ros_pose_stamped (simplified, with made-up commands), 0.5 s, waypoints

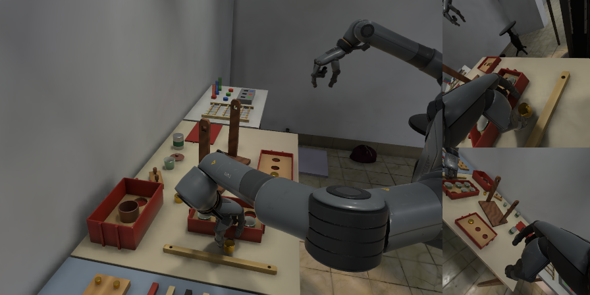R 480 -421 305, 0 -1 -100, 88 48 -1, 28, tips 17 15 123, 26 76 125, 6 43 74, -13 40 67. L 517 239 44, -1 0 -100, 19 98 0, 25, tips 17 -18 124, 26 -74 125, 6 -44 75, -13 -40 66. Base. Camera 239 816 636, 42 -78 -46, -87 -49 4
right_pose: {position: {x: 0.4801, y: -0.4209, z: 0.3051}, orientation: {x: 0.510, y: 0.860, z: -0.004, w: 0.001}}
right_gripper: {position: 0.0281}
right_thumb: {thumb_x: 0.0167, thumb_y: 0.0153, thumb_z: 0.1231}
right_index: {index_x: 0.0262, index_y: 0.0764, index_z: 0.1247}
right_middle: {middle_x: 0.0056, middle_y: 0.0433, middle_z: 0.0744}
right_ring: {ring_x: -0.0131, ring_y: 0.0402, ring_z: 0.0668}
left_pose: {position: {x: 0.5172, y: 0.2394, z: 0.0442}, orientation: {x: -0.096, y: -0.995, z: 0.001, w: 0.003}}
left_gripper: {position: 0.0249}
left_thumb: {thumb_x: 0.0167, thumb_y: -0.0177, thumb_z: 0.1237}
left_index: {index_x: 0.0260, index_y: -0.0745, index_z: 0.1250}
left_middle: {middle_x: 0.0056, middle_y: -0.0438, middle_z: 0.0747}
left_ring: {ring_x: -0.0131, ring_y: -0.0401, ring_z: 0.0663}
base: {forward: 0.0000, left: 0.0000, turn_left: 0.000}

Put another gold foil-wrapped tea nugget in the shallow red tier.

right_pose: {position: {x: 0.4803, y: -0.4205, z: 0.3052}, orientation: {x: 0.510, y: 0.860, z: -0.004, w: 0.001}}
right_gripper: {position: 0.0282}
right_thumb: {thumb_x: 0.0159, thumb_y: 0.0152, thumb_z: 0.1231}
right_index: {index_x: 0.0260, index_y: 0.0764, index_z: 0.1247}
right_middle: {middle_x: 0.0056, middle_y: 0.0433, middle_z: 0.0745}
right_ring: {ring_x: -0.0132, ring_y: 0.0402, ring_z: 0.0662}
left_pose: {position: {x: 0.5169, y: 0.2408, z: 0.0274}, orientation: {x: -0.101, y: -0.995, z: -0.001, w: -0.001}}
left_gripper: {position: 0.0130}
left_thumb: {thumb_x: 0.0168, thumb_y: -0.0251, thumb_z: 0.1238}
left_index: {index_x: 0.0254, index_y: -0.0658, index_z: 0.1251}
left_middle: {middle_x: 0.0056, middle_y: -0.0437, middle_z: 0.0753}
left_ring: {ring_x: -0.0133, ring_y: -0.0401, ring_z: 0.0664}
